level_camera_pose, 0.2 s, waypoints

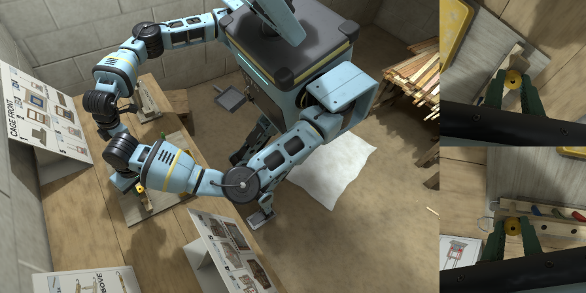R -335 756 558, 1 100 0, 78 -1 -63, 23. L -242 755 390, -1 100 0, -62 0 -78, 23. Base. Camera 886, 1 81 59, 100 -1 0
R416689389501600500578499437023 L440689347499600500438500422023 B500500500

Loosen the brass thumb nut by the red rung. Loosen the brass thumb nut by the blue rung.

R416689389500600500577500436046 L439689347499600500437500422046
